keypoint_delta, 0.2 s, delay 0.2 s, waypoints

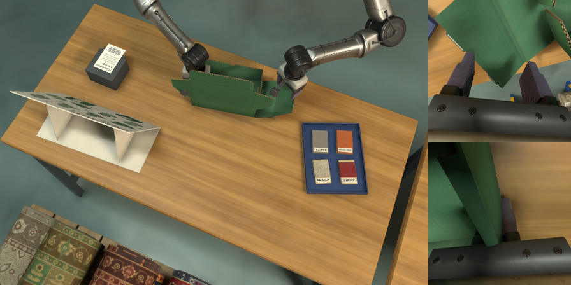R -82 1423 854, 0 100 0, -97 0 22, 10. L 249 1336 783, -3 100 2, -59 -4 81, 65. Base. Camera 1449, -1 92 39, 100 1 0

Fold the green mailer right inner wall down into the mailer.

R502512502496499501504500499 L537500492474495484511502521 B500500500
